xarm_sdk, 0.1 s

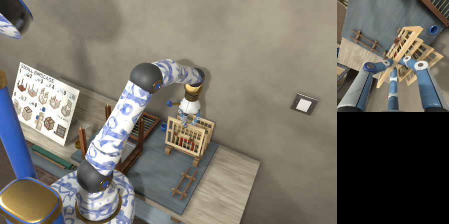R 546 -119 256, 0 1 -100, 100 3 0, 14, tips 0 -8 147, 16 11 147, -15 11 147. Base. Camera -366 -392 1107, 71 29 -64, 44 -89 9
arm.set_servo_cartesian([546.5, -118.5, 256.1, 180.0, -0.4, 91.8])
arm.set_gripper_position(85)
arm.move_thumb(0.0, -8.0, 146.7)
arm.move_index(15.5, 10.6, 146.7)
arm.move_middle(-15.2, 10.5, 146.9)
base.move(0.0, 0.0, 0.0)

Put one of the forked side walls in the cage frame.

arm.set_servo_cartesian([530.5, -88.3, 296.8, 180.5, -0.4, 99.3])
arm.set_gripper_position(2)
arm.move_thumb(0.0, 6.2, 139.2)
arm.move_index(12.4, -0.4, 143.0)
arm.move_middle(-12.3, -0.5, 143.3)
base.move(-0.1, 0.0, 0.0)
